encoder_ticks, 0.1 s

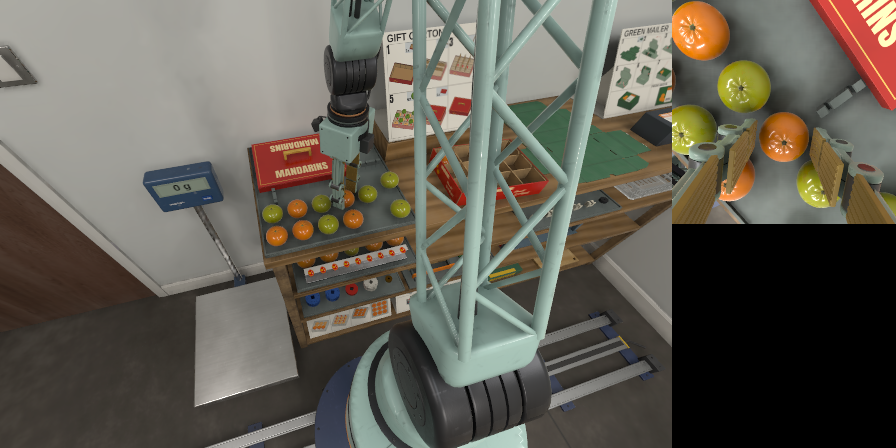R joints 16 24 136 0 19 -46, 515 -143 56, 0 0 -100, 49 -87 0, 62. Torso joints 78. Camera 44 171 640, 53 -32 -79, -52 -86 0
2235,2320,3601,2046,2269,1528,62,78

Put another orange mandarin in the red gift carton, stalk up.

2235,2320,3601,2046,2269,1528,49,78
